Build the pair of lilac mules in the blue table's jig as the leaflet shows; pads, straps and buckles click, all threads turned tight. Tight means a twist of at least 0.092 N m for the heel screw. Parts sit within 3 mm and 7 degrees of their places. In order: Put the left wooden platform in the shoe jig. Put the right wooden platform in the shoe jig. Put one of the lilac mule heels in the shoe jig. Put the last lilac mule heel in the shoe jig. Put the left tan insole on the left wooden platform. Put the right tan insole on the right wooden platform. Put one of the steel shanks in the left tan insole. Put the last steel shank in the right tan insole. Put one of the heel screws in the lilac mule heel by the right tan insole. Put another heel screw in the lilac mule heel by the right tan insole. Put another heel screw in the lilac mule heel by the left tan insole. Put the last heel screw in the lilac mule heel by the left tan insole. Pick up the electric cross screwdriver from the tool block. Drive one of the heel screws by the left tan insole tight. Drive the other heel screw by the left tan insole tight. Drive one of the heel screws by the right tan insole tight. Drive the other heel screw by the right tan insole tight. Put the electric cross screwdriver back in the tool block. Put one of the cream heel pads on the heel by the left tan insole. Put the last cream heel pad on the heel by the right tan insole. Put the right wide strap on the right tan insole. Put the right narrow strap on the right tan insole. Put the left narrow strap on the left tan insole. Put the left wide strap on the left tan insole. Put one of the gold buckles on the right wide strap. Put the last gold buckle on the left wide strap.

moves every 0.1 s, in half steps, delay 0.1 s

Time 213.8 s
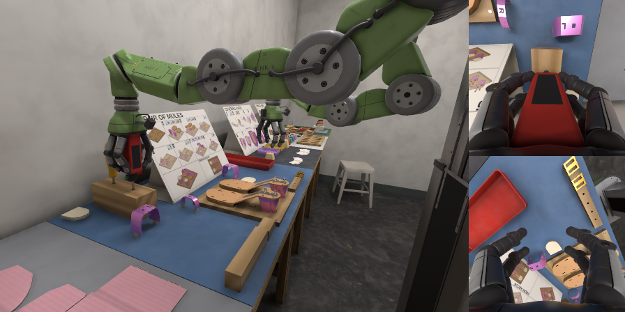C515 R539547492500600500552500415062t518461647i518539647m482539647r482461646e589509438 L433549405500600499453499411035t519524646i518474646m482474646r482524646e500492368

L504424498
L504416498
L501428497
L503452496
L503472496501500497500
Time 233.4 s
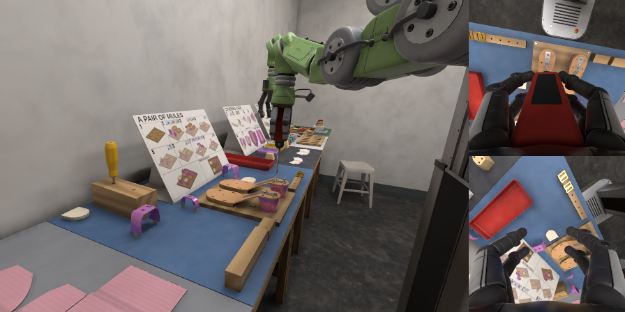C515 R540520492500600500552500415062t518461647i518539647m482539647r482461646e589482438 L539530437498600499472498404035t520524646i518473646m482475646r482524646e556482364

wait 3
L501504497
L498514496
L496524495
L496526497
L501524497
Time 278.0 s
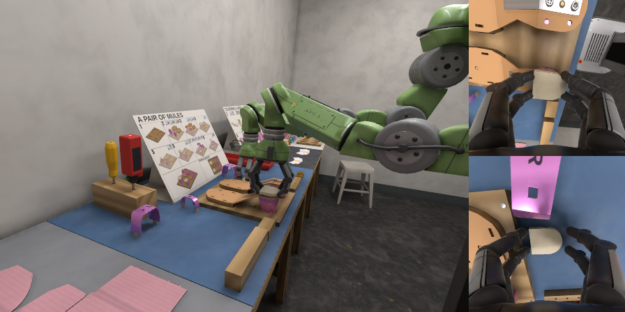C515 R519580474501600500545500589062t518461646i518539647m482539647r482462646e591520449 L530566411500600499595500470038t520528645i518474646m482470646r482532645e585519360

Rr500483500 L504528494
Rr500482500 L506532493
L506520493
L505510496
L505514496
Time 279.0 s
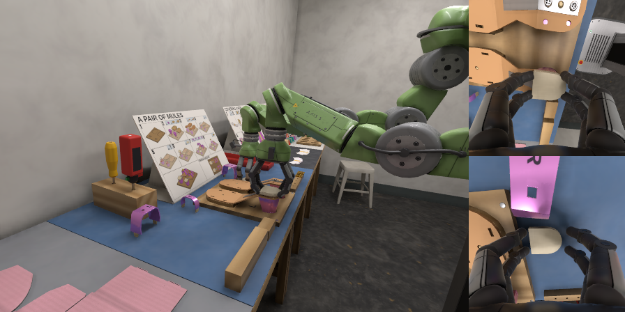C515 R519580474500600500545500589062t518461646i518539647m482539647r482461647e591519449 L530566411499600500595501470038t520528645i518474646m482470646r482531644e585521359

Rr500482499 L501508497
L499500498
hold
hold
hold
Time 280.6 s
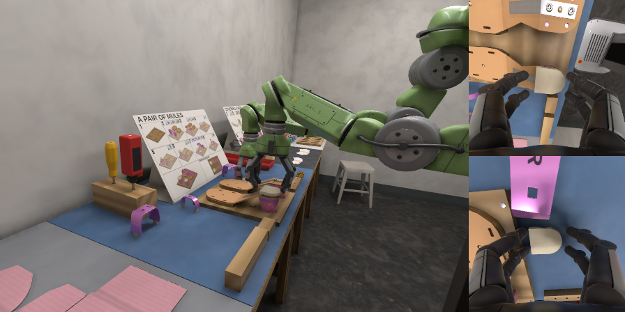C515 R519580474501600500545500589062t518461646i518539647m482539647r482461647e591519449 L530562411500600500595500470060t519538646i518462646m482462646r482541646e585518360

L499500498
hold
Lt500497500i500503500m500503500r500497500
Rr500480499 L501500497500502500500t500492500i500508500m500508500r500492500e496508502
Lt500488500i500512500m500512500r500488500
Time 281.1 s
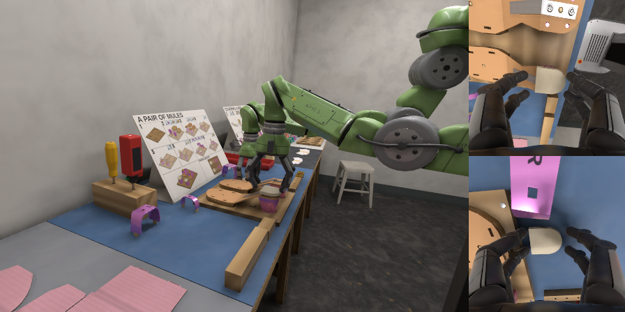C515 R519580474501600500545500589062t518461646i518539647m482539647r482461647e591519449 L530562411500600500595500470058t518537647i518463646m482463646r482537647e584518360

Rr500479499 Lt500488500i500512500m500512500r500488500
L498500496t500488500i500512500m500512500r500487500
Lt500488500i500512500m500512500r500487500
Lt500488500i500512500m500512500r500487500
L501500497t500495500i500505500m500505500r500494500
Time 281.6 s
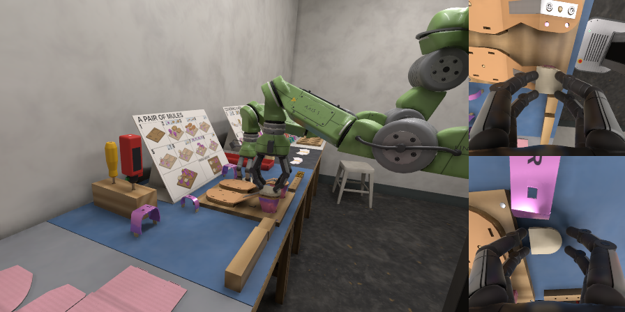C515 R519580474501600500545500589062t518461646i518539647m482539647r482461647e591520449 L529562411500600500595500469021t518518647i518481647m482480647r482519647e584519360

Lt500496500i500505500m500505500r500495499
Lt500496498i500505498m500505498r500494497
Lt500488495i500517493m500517493r500482492
L500502496t500499500i500502500m500502500r500498500
L500504496t500494497i500510496m500510496r500491496
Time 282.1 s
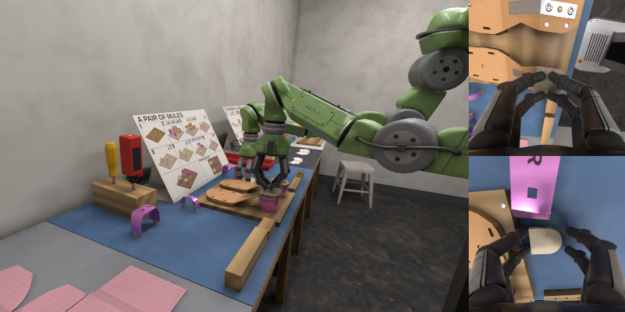C515 R519580474501600500545500589062t518461646i518539647m482539647r482461647e591520449 L530562411500600500595500469000t518507644i518493643m482493644r482505643e584519360

L499508498t500505502i500495503m500496503r500506503
L499510498t500504502m500496502
L501512497
Rr500478500 L504518494t500504502i500496502m500496502r500504502
L506526493i500495502m500495502r500505502
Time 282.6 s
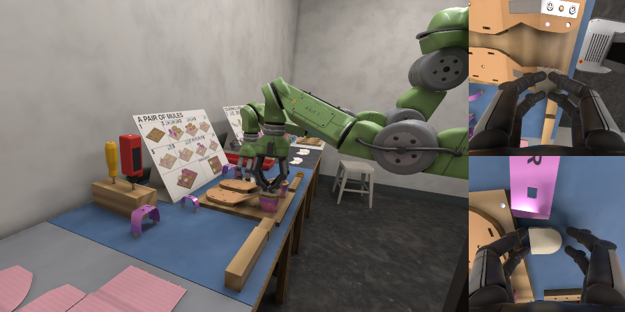C515 R519580474501600500545500589062t518461646i518539647m482539647r482461647e591520449 L529563411499600500595501469002t518509645i518491645m482491645r482508645e584520360

L506532493t500505502i500495502
Rr500479499 L506538493498500496500t500506502i500494502m500494502r500506502
L505542491t500507503m500494503r500507503
Rr500480498 L505544491t500508504i500494503m500494503r500508504
Lt500506503i500496502m500496502r500505503
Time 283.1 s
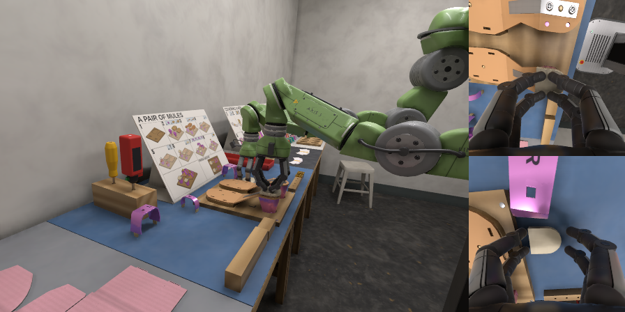C515 R519580474500600500546500589062t518461646i518539647m482539647r482460648e591520449 L530563411498600501595502469002t518508644i518491645m482490645r482508644e585521360

Lt500498500i500506498m500506499r500495499
Lt500493497i500514494m500513494r500488494
Rr500480498 L506540493t500490496i500517492m500517493r500484493
L501524497495500494500i500515493m500517493r500486493
L498510501494500492500t500489496i500518491m500519491r500483491e488500512
Rr500480498e501500497 L498514501t500489495i500518490m500519490r500482490e490512511
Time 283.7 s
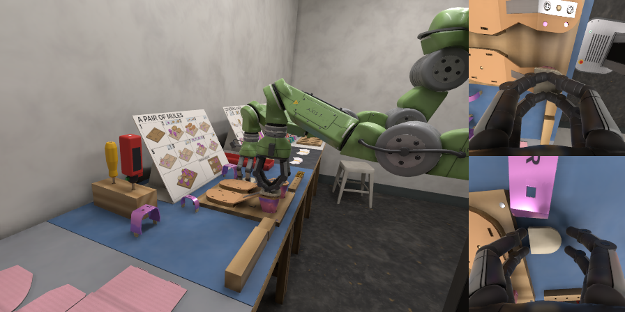C515 R519580474500600500546500589062t518461646i518539647m482539647r482460647e591520449 L530563411500600500595501468000t518506643i518495643m482493643r482504643e584520360

L501522497t500490496i500516492m500517492r500484492
L504534494t500492497i500513494m500514494r500487494
L505540491t500494498i500511495m500512495r500489495
Re498500496 L500526491i500509496m500510496r500490496e500522500
L497512493t500495499m500510497r500491497
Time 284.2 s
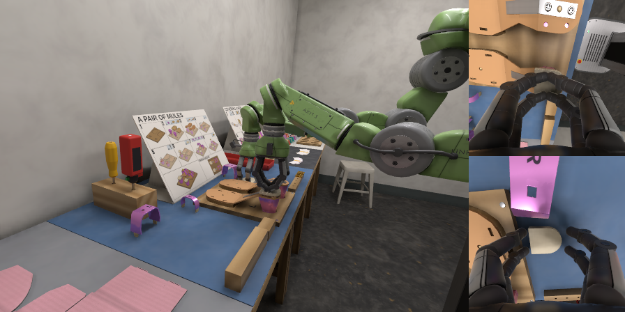C515 R519580474500600500546500589062t518461646i518539647m482539647r482460646e591520449 L530563411501600500595499468000t518506643i518495643m482494643r482504643e583522361

Rr500480499 L498514492
R498504490 L500522491t500495499i500508497m500509497r500491497
L505534491t500497500i500506498m500506498r500494498
L507542490t500499500i500503499m500503499r500497499
L503532492t500501501i500501500m500501500r500500501
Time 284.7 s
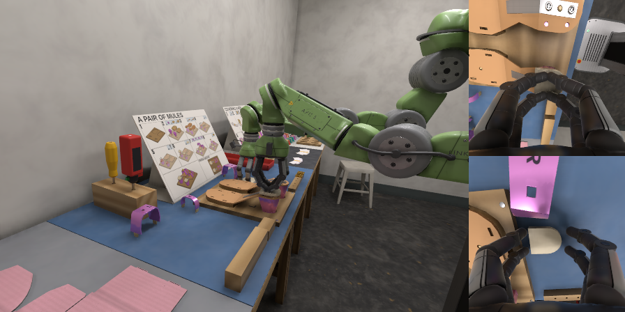C515 R519580474500600500545500589062t518461646i518539647m482539647r482460646e591519449 L530563411501600500595499468000t518506644i518495644m482494644r482505644e583522361

Rr500481500 L500518496t500502502i500499501m500500501r500502501
L499510498t500501501i500502500m500502500r500499500
L499504498t500499500i500504499m500504499r500497499
L498502496t500500501i500502500m500503500r500497500
Lt500501501i500501500m500501500r500499500
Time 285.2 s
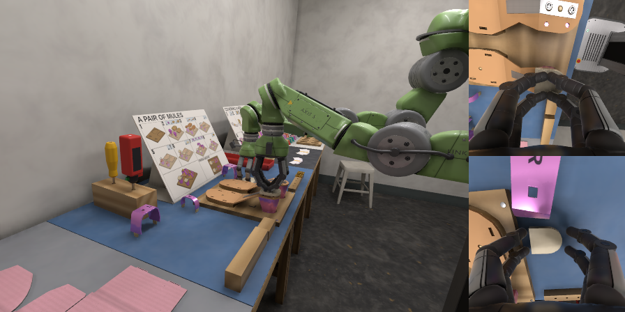C515 R519580474501600500545500589062t518461646i518539647m482539647r482461646e591519449 L529563411502600499595498468000t518507644i518494644m482493644r482506644e582521361

Li500499501m500499501r500500501
Lt500502501i500498501r500501501
Lt500503501i500497501m500498501r500502501
L500506496501500502500m500498501r500503501
L502510495502498504500m500498501
L502518495502498504500t500502501i500497501
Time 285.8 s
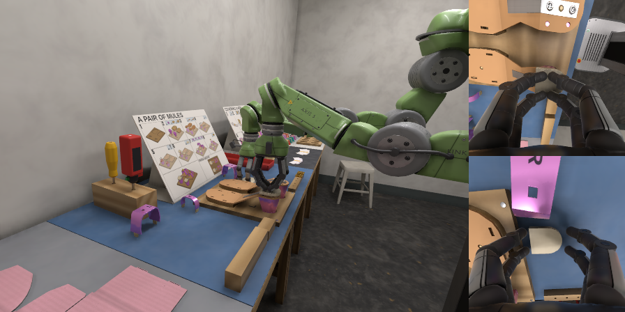C515 R519580474501600500545500589062t518461646i518539647m482539647r482461647e591519449 L529563411501600499595499469000t518509645i518492645m482492645r482507645e583521361

L503526492m500497501
L505536491r500503501
L507542490i500499501m500499501r500502501
L505528491t500500501i500503500m500503500r500499500
L506514493t500496500i500508498m500508498r500494498
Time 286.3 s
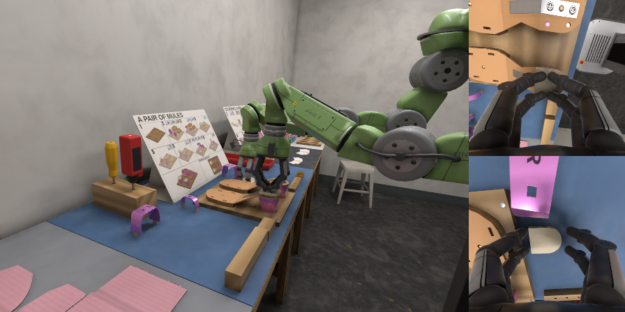C515 R519580474500600500546500589062t518461646i518539647m482539647r482460647e591519449 L530563411498600501595502469001t518508644i518491645m482491644r482507644e584523360

L506516493t500493498i500514495m500514495r500489495
L505524491t500496498i500509496m500509496r500492496
L505536491t500499499i500505498m500505498r500496498
L505542491t500501501i500502500m500502500r500499500
L501532493t500502502i500500501m500500501r500500501
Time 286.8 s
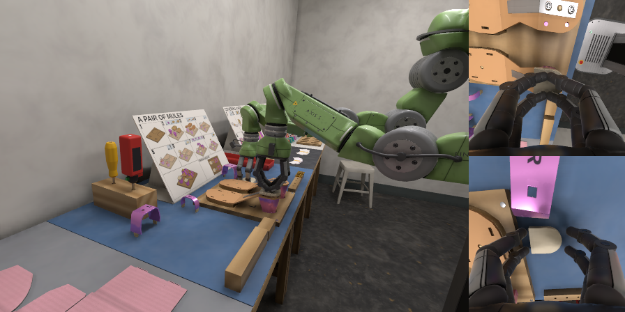C515 R519580474500600500545500589062t518461646i518539647m482539647r482460647e591519449 L530563411498600501595502469000t518506643i518494644m482494643r482506643e584523360

L498518496t500499501i500504499m500505499r500496499
L498508496t500496499i500508497m500508497r500492497
L498502496t500497500i500506498m500506498r500494498
L498502496t500499500i500503499m500503499r500497499
L498502496t500501501i500501500m500501500r500499500
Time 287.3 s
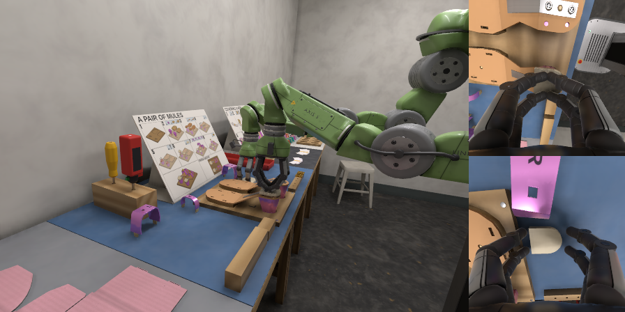C515 R519580474501600500545500589062t518461646i518539647m482539647r482461647e591519449 L530563411500600500595500469000t518506644i518494644m482494644r482506644e584522360

Lt500506502i500494502m500494502r500506502
Rr500480499 Lr500506502
Li500495502
Lt500505502i500496502m500496502r500504502
R499498498500500500500 L499500498t500504502i500496502
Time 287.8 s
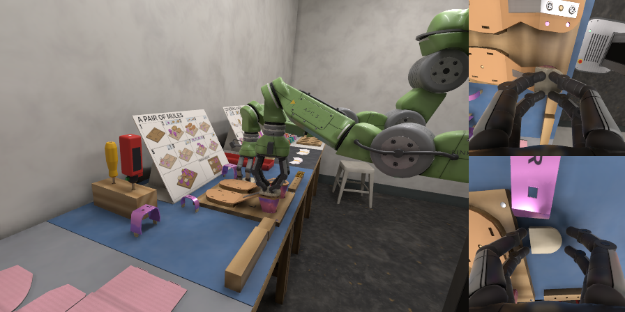C515 R519580474501600500545500589062t518461646i518539647m482539647r482461647e591519449 L529563411500600500595500469004t518510645i518490645m482490645r482510645e584522360

Lt500504502i500496502m500497502r500503502
Rr500482498 Li500496501
Rr500484498
Rr500485498 Li500497501
R498500492
Rr500486499 L503504496t500501501i500499501
Rr500486499 L503512496
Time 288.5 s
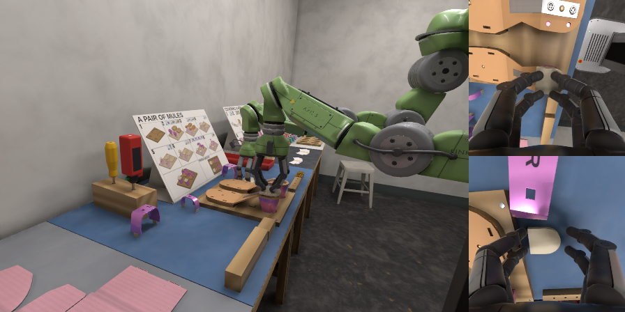C515 R519580475501600500545500590062t518461646i518539647m482539647r482458646e591519449 L529562411500600500595500469010t518513647i518487647m482488647r482512647e584521361

Rr500487499 L505520496502500499500m500499500
Rr500487500 L505516496r500501500e502516499
Rr500488500 L503508496t501500500e497512504
Rr500488500 L501506497t500501500i500501500e497508504
R499500494r500488500 Le499506503
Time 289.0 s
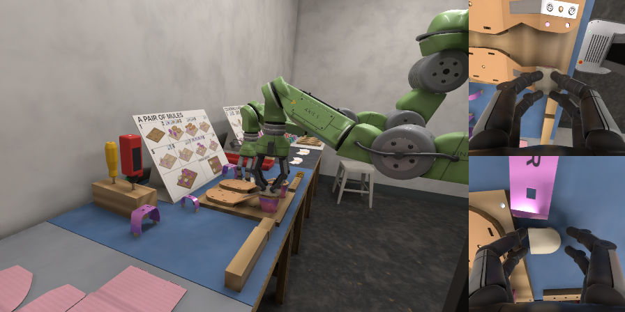C515 R519580474500600500545500589062t518461646i518539647m482539647r482458646e591520449 L529562411500600501595501469010t518513647i518486647m482487647r482512647e584523360

Rr500489500 Lm500501500
Lt500499500
Rr500490500 Li500501499
L502504499
Rr500491500 L502502499i500502499
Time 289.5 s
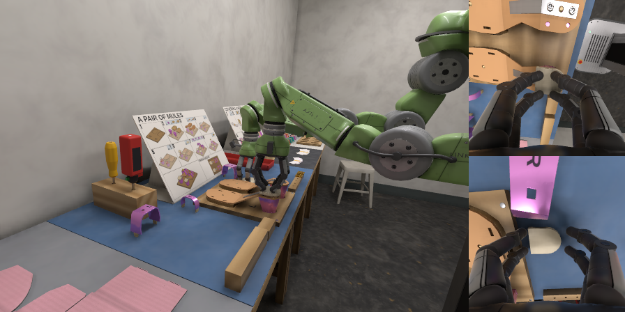C515 R519580474501600500545500589062t518461646i518539647m482539647r482458646e591520449 L529562411500600501595500469009t518513647i518487647m482487647r482512647e584523360

Li500501500
Rr500491501 L500502496
hold
Rr500492501 L499502494t500499499
Lr500500501
L499502494r500500501
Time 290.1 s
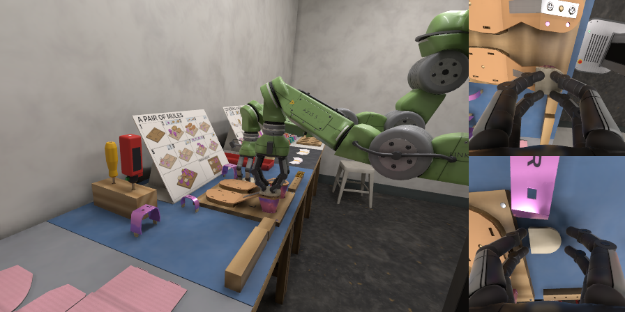C515 R519580474501600499545500589062t518461646i518539647m482539647r482459647e591520449 L529562411500600500595500469008t519512647i518488646m482488647r482513647e583523360

Rr500492500 Li500499500r500499500
Rr500493500 L500502496t500501501r500500499
hold
Lr500501500
hold
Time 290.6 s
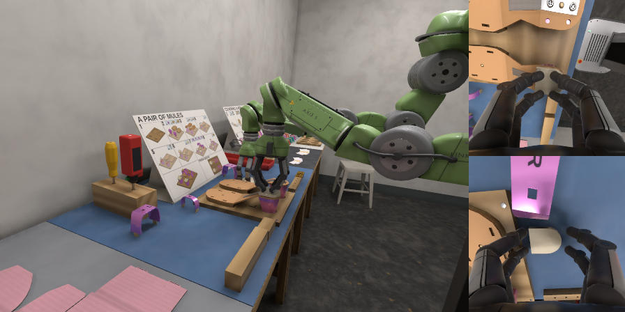C515 R518580474501600499545500589062t518461646i518539647m482539647r482459647e591520449 L529563410500600500595500469008t519512647i518488646m482488647r482512646e583523360

Rr500493499
hold
Rr500494499
Rr500494500
L502500499
L504502498
L504506498
Rr500494501 L504508498
L504514498
Rr500495501 L504520498
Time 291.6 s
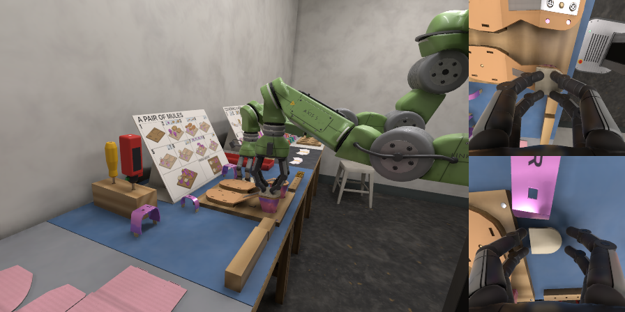C515 R518580474501600500545500589062t518461646i518539647m482539647r482460646e591520449 L529563410500600501595500469008t519512647i518488646m482488647r482512646e584523360

L505526496
L505530496
L505532496t500501500r500500501
L505536496
Li500501500
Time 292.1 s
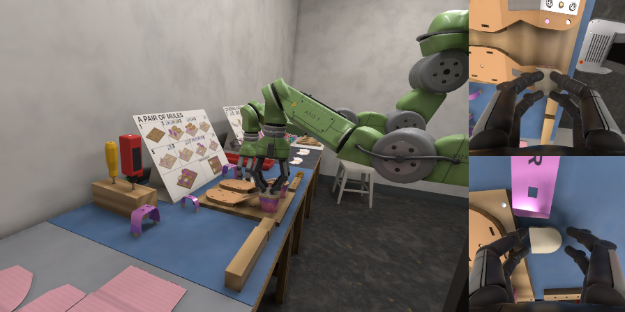C515 R519580474500600500545500589062t518461646i518539647m482539647r482460647e591520449 L529563410499600501595502469008t518511646i518488646m482487646r482512646e584524360

L505536496i500501501
Lt500501501
Rr500496500 Lm500501501r500500502
hold
R500502500 Lt500501502
R503502501502502499500
R504504503 Lt500502502m500501501
R501506502 Lr500501502
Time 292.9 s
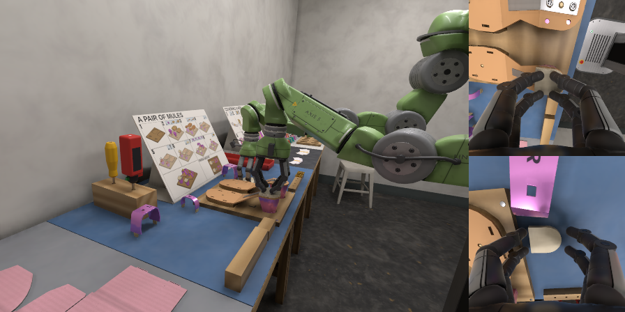C515 R519580474500600500545500589062t518461646i518539647m482539647r482459647e591520449 L529563410498600501595502469008t518511646i518488647m482487646r482512646e584524360

R498506501r500498500 Lm500502501
R497506499
Rr500499500 Lt500503501
Li500501500
hold
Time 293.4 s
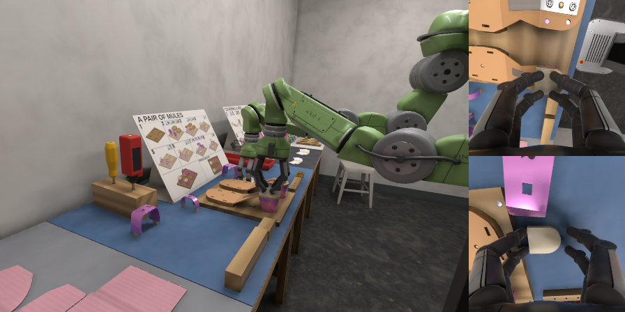C515 R519581474501600500546500589062t518461646i518539647m482539647r482460647e591520449 L529563410498600501595502469008t518511646i518488647m482488647r482512646e584524360

Lr500501502
Rr500499500
Rt500503500i500497500m500497500r500502500 L505534496t500506501i500498500m500499500r500504502
R498502501501500502500t500505500i500495500m500495500r500505500 L503520496t500513501i500492500m500492500r500511502
R498502501r500505500 L502502499t500521501i500484500m500485501r500519502
Rt500505500i500495500m500495500r500505500 L502494499t500528500i500475500m500476500r500528501
Rt500505500i500495500m500495500r500505500 L502488499t500530498i500472499m500471499r500535499
